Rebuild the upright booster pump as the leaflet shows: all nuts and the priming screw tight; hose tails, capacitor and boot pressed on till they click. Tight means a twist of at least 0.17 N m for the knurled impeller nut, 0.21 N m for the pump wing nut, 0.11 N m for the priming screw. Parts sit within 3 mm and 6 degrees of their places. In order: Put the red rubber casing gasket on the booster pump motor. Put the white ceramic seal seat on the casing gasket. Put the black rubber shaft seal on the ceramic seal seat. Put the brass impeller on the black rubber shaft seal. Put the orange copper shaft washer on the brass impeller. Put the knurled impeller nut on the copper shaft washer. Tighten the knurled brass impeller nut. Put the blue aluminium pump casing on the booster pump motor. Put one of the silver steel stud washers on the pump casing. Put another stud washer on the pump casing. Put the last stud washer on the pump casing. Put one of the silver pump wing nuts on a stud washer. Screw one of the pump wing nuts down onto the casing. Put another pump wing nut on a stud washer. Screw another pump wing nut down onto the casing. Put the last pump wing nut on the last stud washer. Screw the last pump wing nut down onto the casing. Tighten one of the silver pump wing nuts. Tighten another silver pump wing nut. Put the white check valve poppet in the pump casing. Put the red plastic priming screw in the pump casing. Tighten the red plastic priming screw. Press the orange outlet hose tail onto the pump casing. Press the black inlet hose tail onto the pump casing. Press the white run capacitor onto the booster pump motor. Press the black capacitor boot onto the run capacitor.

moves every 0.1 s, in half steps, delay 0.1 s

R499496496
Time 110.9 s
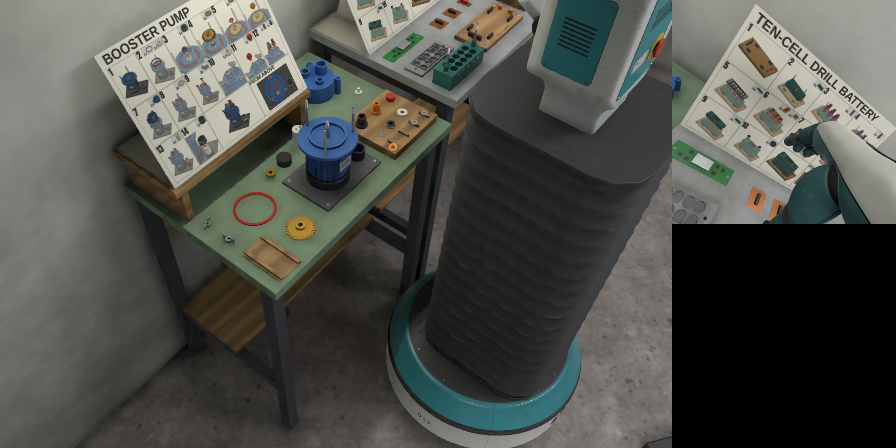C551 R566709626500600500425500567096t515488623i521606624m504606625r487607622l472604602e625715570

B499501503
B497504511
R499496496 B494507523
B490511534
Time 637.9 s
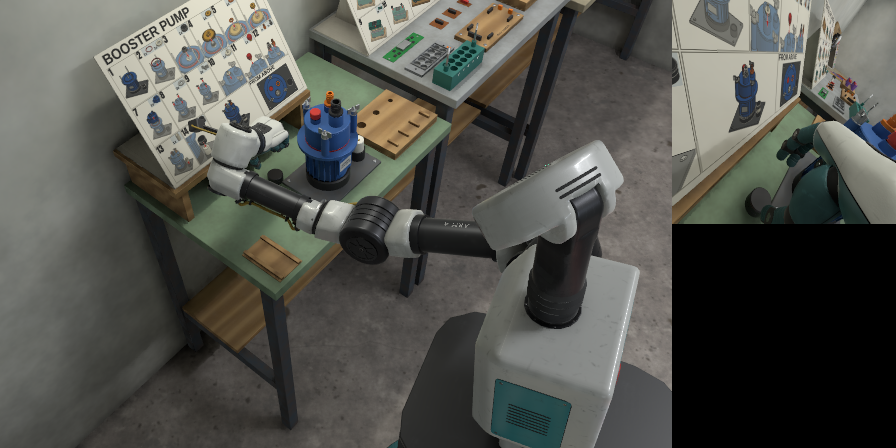C551 R459758510499597525545479587052t515513625i524580626m506580625r490540566l479539560e515729433

R502566508499522521500t500508499i499495499m500495499l500500499
R502552504499516516500t500499500i500501500m500500501r500500501l500500501
R502526501t500499500
R501510498500502504500
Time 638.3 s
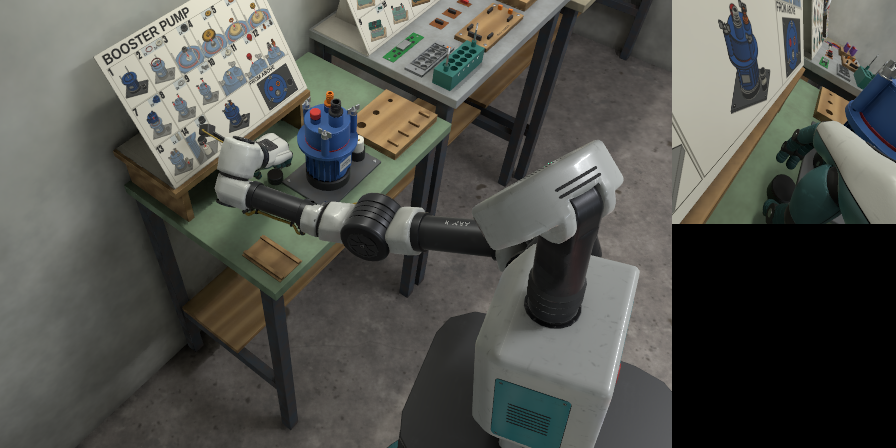C551 R459770513490596525559486580045t515517624i523577625m506577625r490540566l479539560e516729434

Rm500501500
hold
hold
R510504495
R518514494
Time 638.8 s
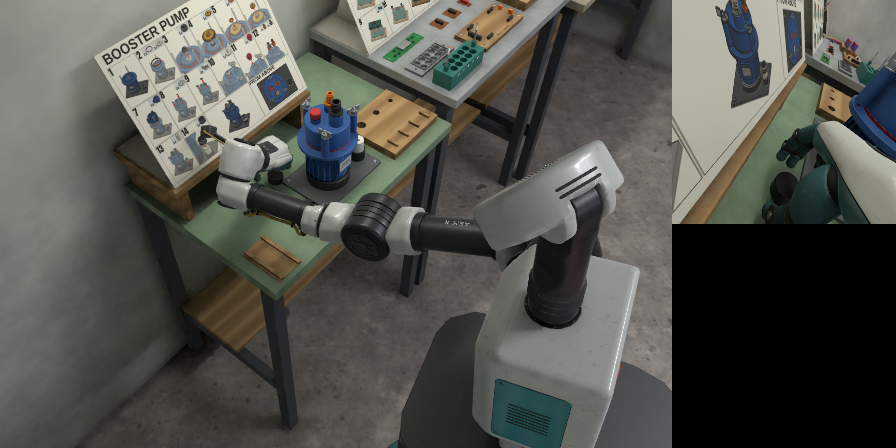C551 R459771513489596525559487580048t515516624i524578625m506579626r490540566l478539560e516729434

R525520494
R525518497
R520512498
R513508498
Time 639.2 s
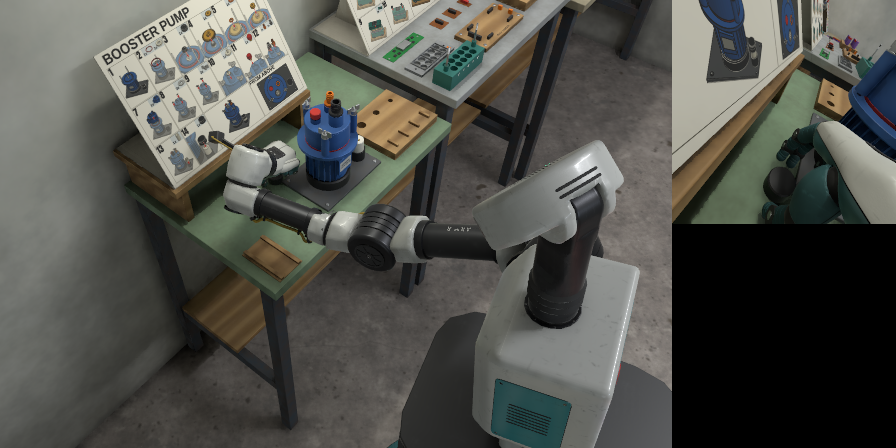C551 R463775512489596525559487580048t515516624i524578625m506579626r490540566l478539560e519736434

R507500497
hold
hold
hold
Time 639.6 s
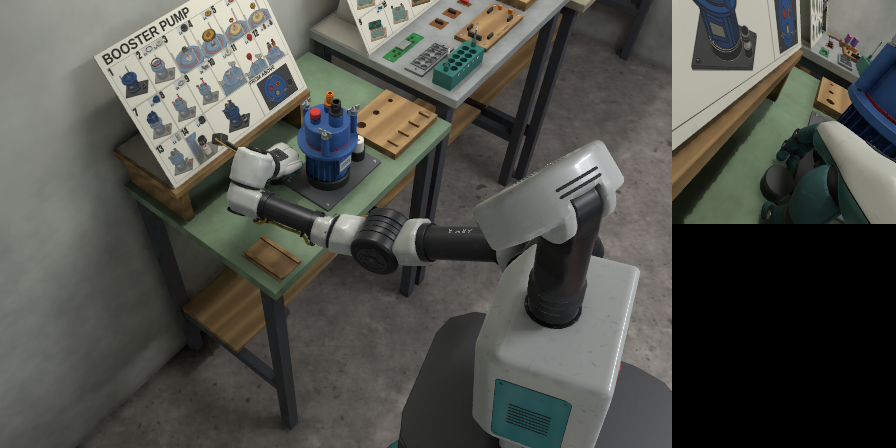C551 R464776512489596525559487580048t516516624i524578625m506579626r490540566l478539560e520738433

Rt499505500i500495500m500494500
hold
Rt499505500m500494500
Rt500504500i500496500m500494500
Rt500504500i500496500m500494500
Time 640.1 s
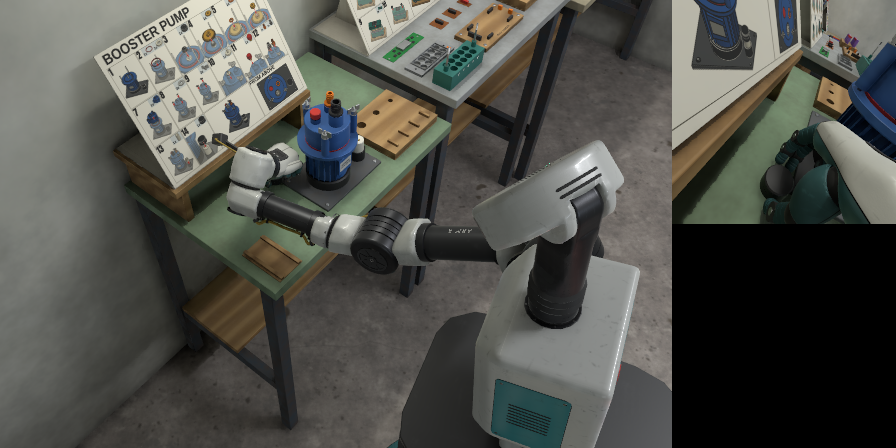C551 R464776512489596524559487580038t515520625i524574625m506572626r490540566l478539560e520738433

Rt500505500i500496501m500494500
Rt499500500i500496501m500499500
Ri500495500m500500499
Rt500504499i500497499m500497499l500500499
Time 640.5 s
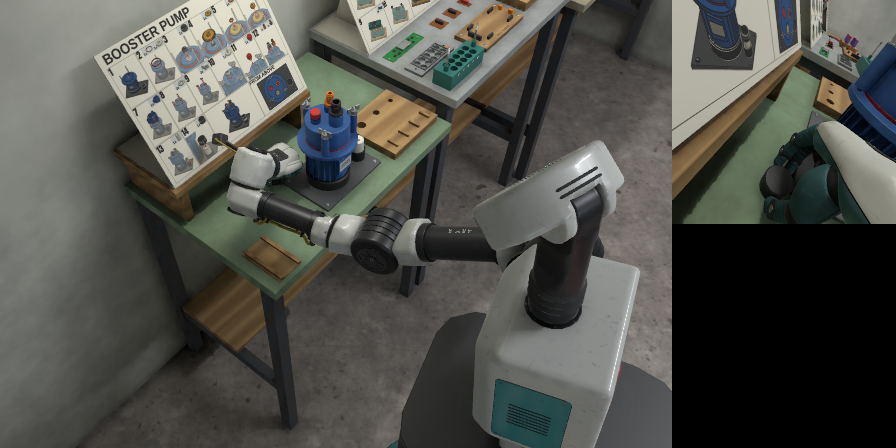C551 R464776512489596525559487580033t515521625i524570626m506568626r490540566l478539560e520738433

Rt501511498i500496498m500494498r500500498l500500498
Rt501514497i499496498m500493498r500500497l501500497
R501496498i499495499r500500497
Rr500500497l501501497
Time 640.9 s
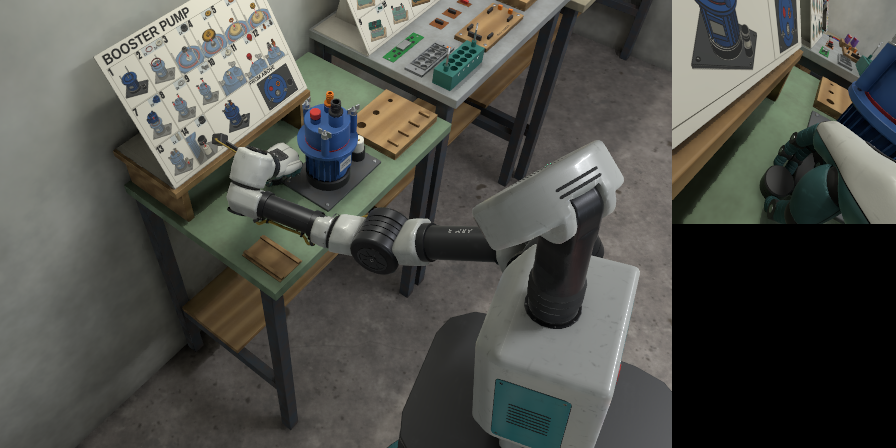C551 R464776512489596524559487580031t515522624i524568625m506567625r490540564l479539558e520738433

Rr500500497
R502492497i499494499r500500497l501500498
R502488497t501513498r500500497l500500498
R490482496502498497500m500493498l500500498
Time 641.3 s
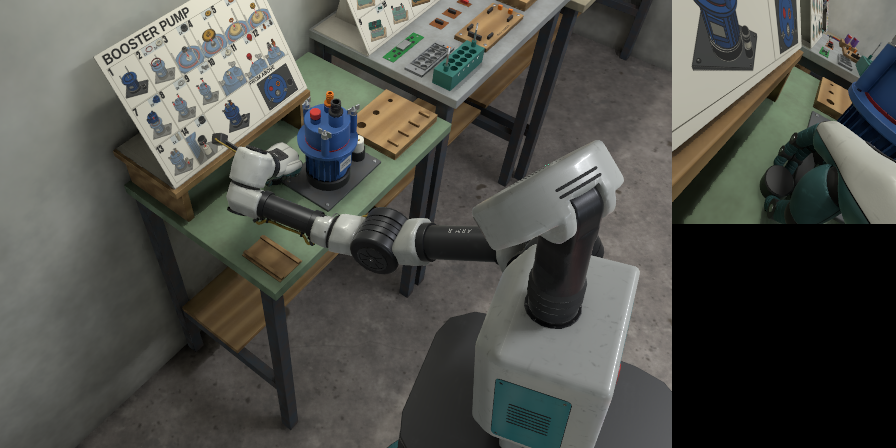C551 R464776512489596525559487580031t515522624i524568625m506568625r490540561l479540555e520738434

R470476496504496493500r500501497l500500498
R460458489510490487500t501514497l500501498
R467438482513484482500
R481416474516480477500r499501499l500501499
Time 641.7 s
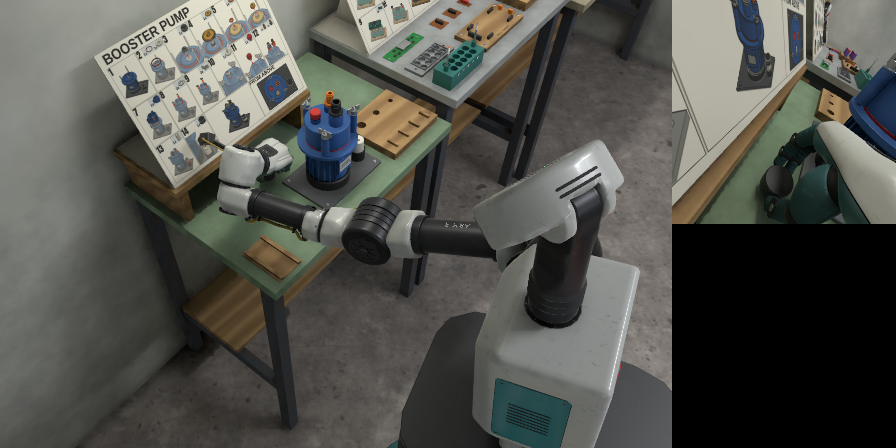C551 R459771512493596528555480581031t515522625i524568626m507568626r490541557l479540552e516731433

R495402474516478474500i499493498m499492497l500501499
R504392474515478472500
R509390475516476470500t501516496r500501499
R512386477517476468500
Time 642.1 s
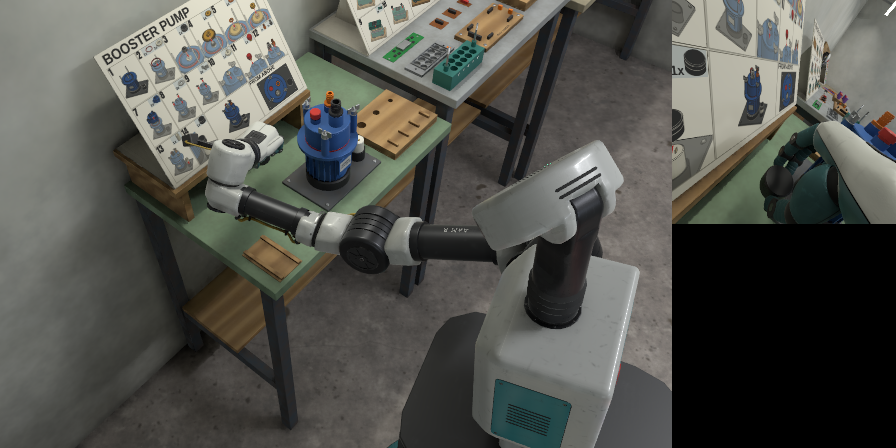C551 R458753508505593537538464585030t515522625i524568625m506567625r490541557l478542551e515732429

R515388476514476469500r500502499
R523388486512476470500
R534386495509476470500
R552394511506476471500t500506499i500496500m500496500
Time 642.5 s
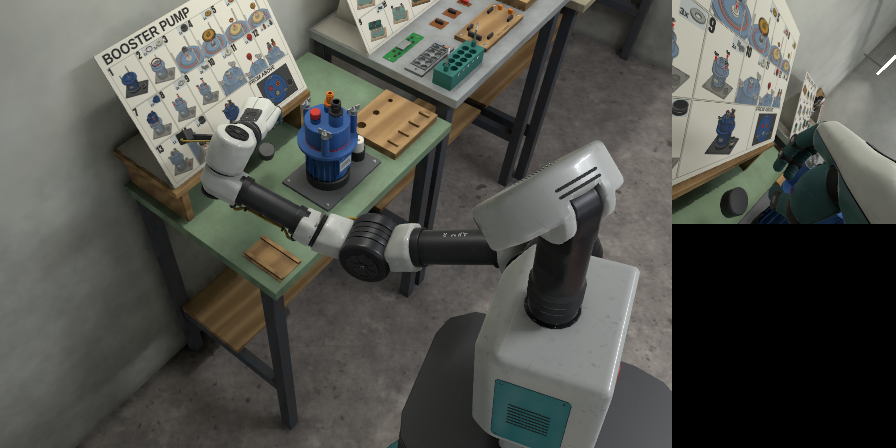C551 R461731505516587547515451586011t516536621i523562624m506561623r490543556l478542551e515733426

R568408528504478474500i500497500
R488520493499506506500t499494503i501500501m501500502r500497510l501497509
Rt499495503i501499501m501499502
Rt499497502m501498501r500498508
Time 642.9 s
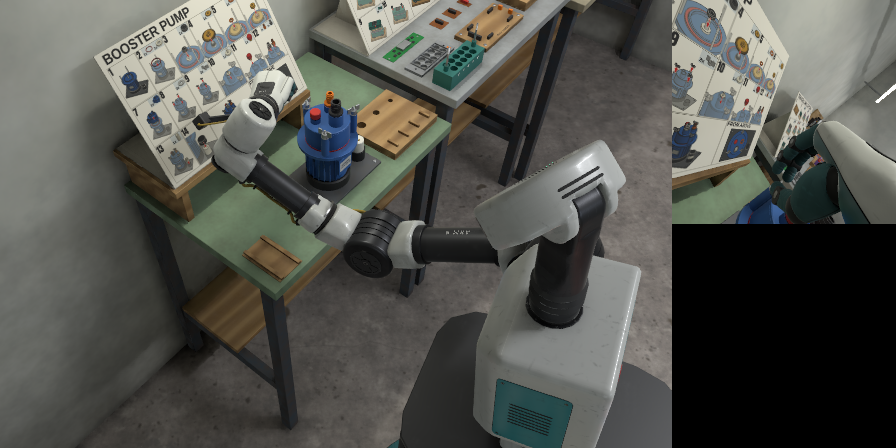C551 R465724506519586548507450586009t516536623i523560624m506559624r490541561l479539556e516734429

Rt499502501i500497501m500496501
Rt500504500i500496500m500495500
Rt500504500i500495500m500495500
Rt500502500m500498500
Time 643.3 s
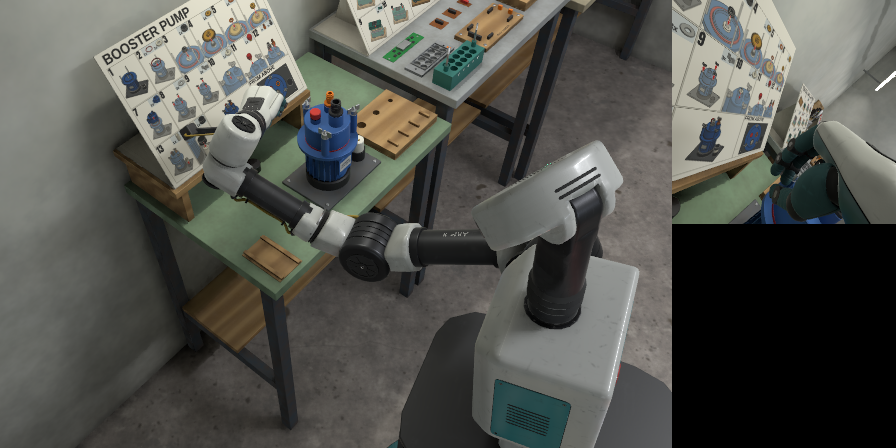C551 R463727505518586548510450586004t515537624i524557625m507554625r490540566l479539560e515734427

R498508496499502506500t500486500i500514500m500517500
R495526492496504514500t500477500i500520500m500522500
R493548489493508524500i499518500m500520500
R491558488490512531500i500512500m500512500
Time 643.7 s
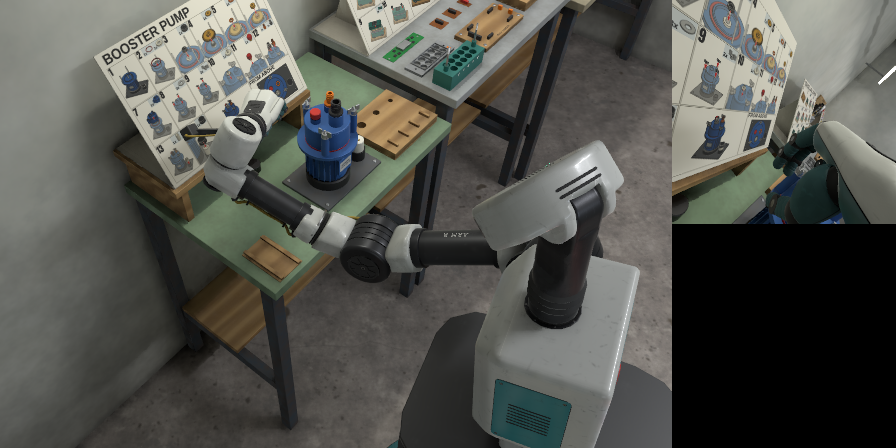C551 R462729505516587547513451586026t515526624i524567625m507567625r490540566l479539560e515734426

R490562489490514536500
R491558492489514538500t500499500i500503500
R491556495489514538500
R492554498487514537500
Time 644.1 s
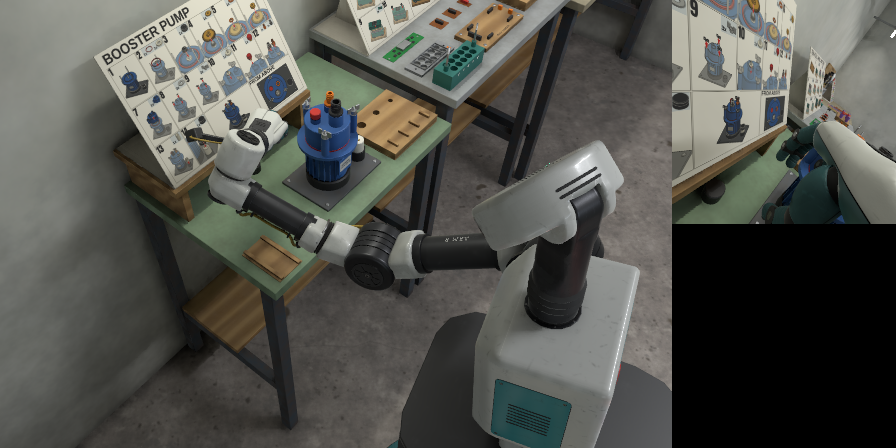C551 R459743503497592539532464588048t515515624i524578625m507579625r490540566l479539560e517738425

R492556498487514537500
R491556499486514538500
R487556502488514539500
R486560503489514538500
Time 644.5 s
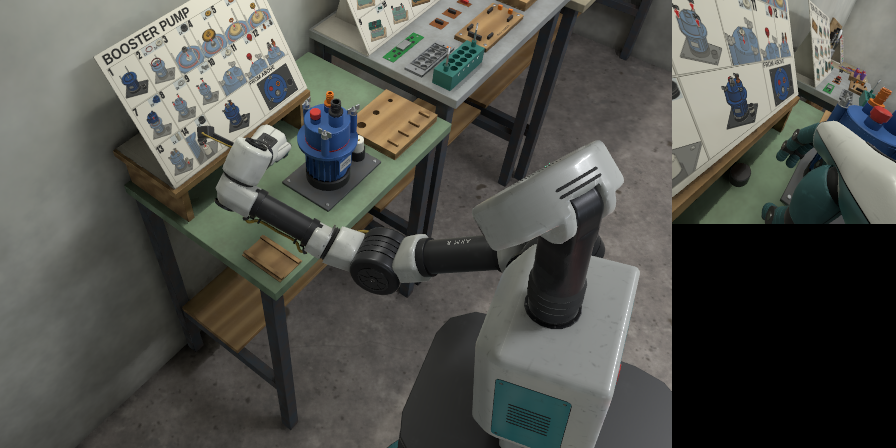C551 R457754503477592532547481586049t515515624i523578625m507579625r490540566l479539560e520742425

R490564513489512533500
R498570527491510530500
R506562536495506520500
R510550537
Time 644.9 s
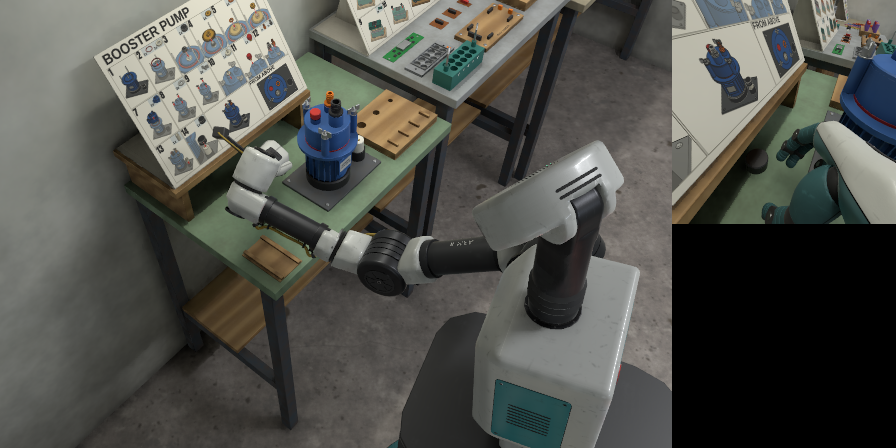C551 R454767506460587529556498583049t515515624i523578625m507579625r490540566l479539560e523746427

R509528524
R505510510500500500500
hold
hold
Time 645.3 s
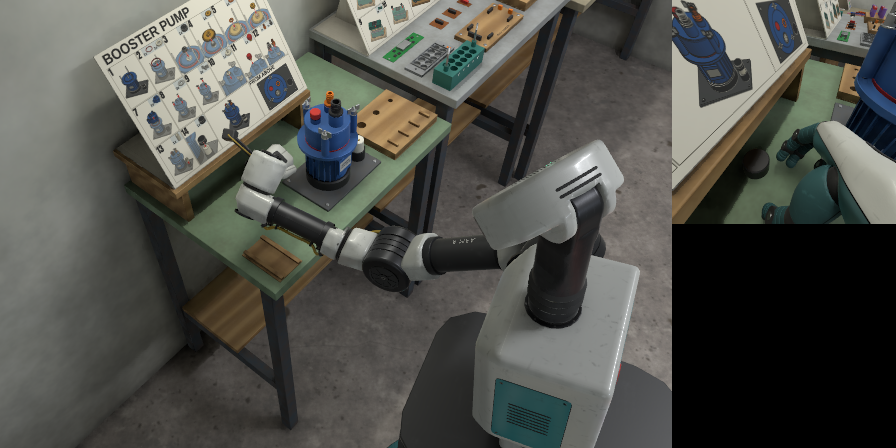C551 R455773511458586528556500583048t515515624i523578625m507579625r490540566l479539560e526747430

hold
R500496500
R498500511
R495504523
R493506531
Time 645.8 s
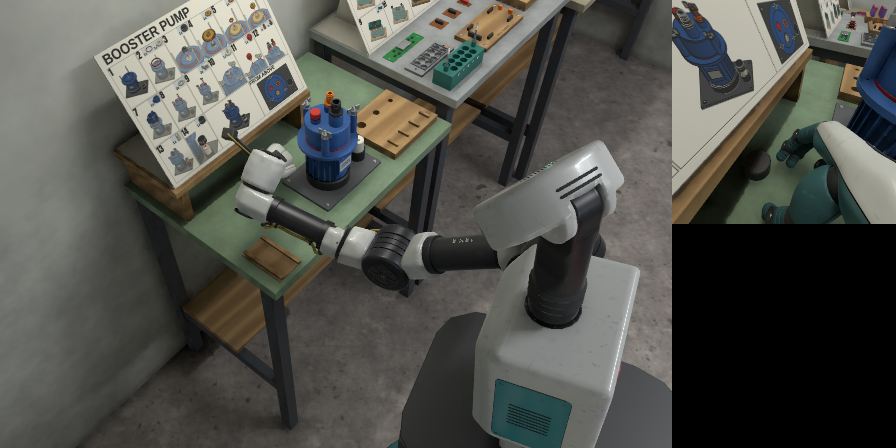C551 R455773512459586528556500583048t515515624i523578625m507579625r490540566l479539560e525747431

R490508531
R485506528
R483506524500502500500
R484502518
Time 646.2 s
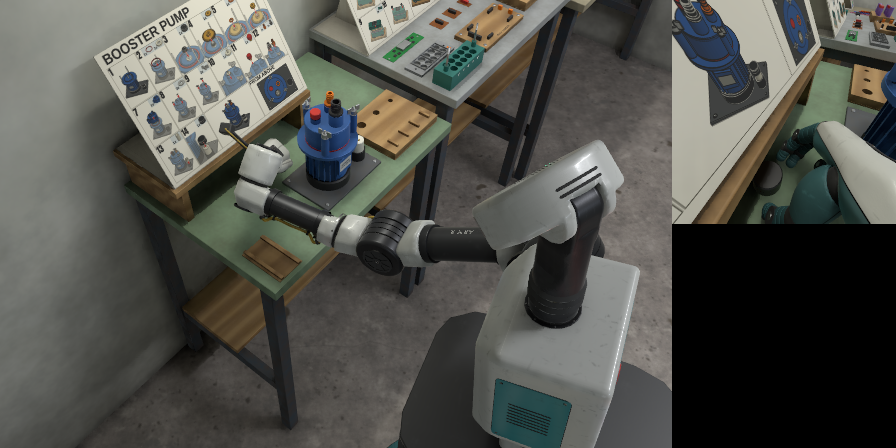C551 R453776519459587528556500583048t515515624i523578625m507579625r490540566l479539560e523741435

R489500510
hold
hold
Rm499500500
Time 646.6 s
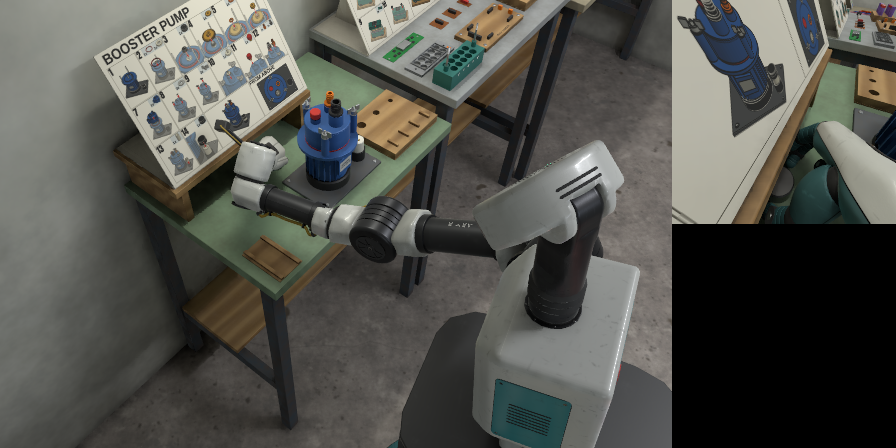C551 R450776521459587529557500582048t515515624i523578625m507578625r490540566l479539560e520734437

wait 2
Rt500505500i500495500m500495500
hold
Rt500505500i500495500
Rt500504500i500495500m500495500
Rt500503500i500495500m500495500
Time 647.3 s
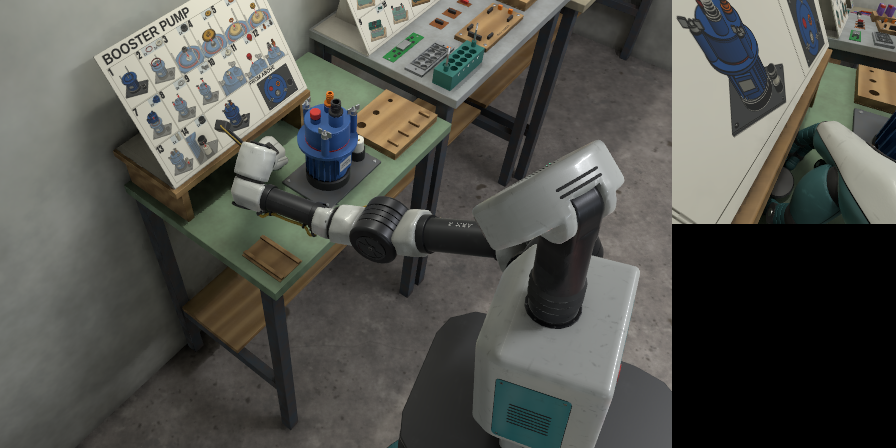C551 R450776521459587529557500582040t515519624i523573625m507575625r490540566l479539560e520734437

Rt500503500i500495500m500495500
Rt500504500i500494500m500495500
Rt500499500i500500499m500495500
Ri500500499m500495500
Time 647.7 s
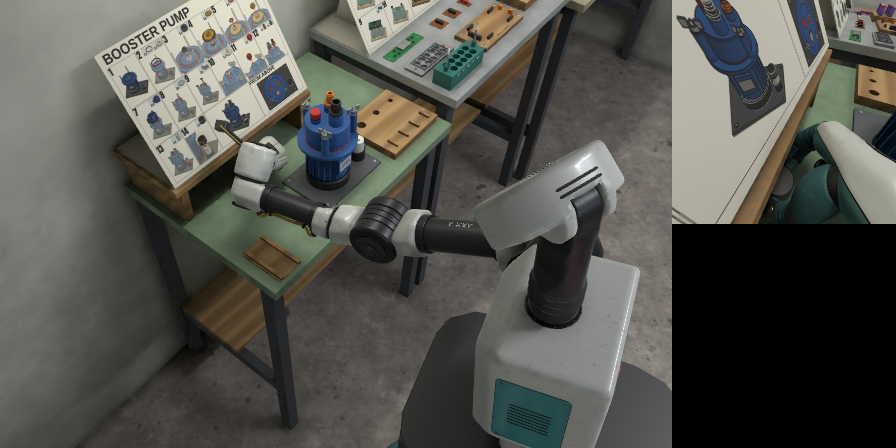C551 R450776521459587529557500582033t515522624i524569626m507570625r490540566l479539560e520734437

Rt500502500i500497500m499499500
Rt500509499i500494500m499498499r500500499l500501499
Rt501515497i499492499m499496498r500500497l501500497
Rt501517497i499491498m500494498l501500497
